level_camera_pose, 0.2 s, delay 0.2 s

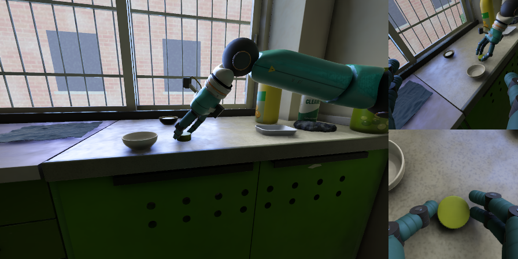R -33 103 415, -54 75 38, 46 -11 88, 38, tips 0 -28 145, 12 27 147, -12 28 146. L -298 -113 137, 46 18 87, 77 41 -49, 126, tips 0 75 145, 12 -74 147, -12 -74 147. Camera 128, 0 23 97, 100 0 0
R492526354446575538546489588038t500500500i500500500m500500500 L426472284546518587577541451126t500500500i500500500m500500500

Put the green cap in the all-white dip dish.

R492525354446575538546489588024t500510498i500492498m500493499
